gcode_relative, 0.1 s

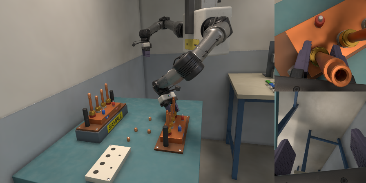R 308 -398 323, 0 0 -100, 0 -100 0, 94. L 322 262 76, -24 60 -77, 93 38 0, 31. Base. Camera 675 1197 519, -16 -94 -30, -98 19 -8

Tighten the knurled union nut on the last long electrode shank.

T2 G91 G1 X0.6 Y0.2 Z0.0 A0.0 B-0.1 C-12.4 S20.8
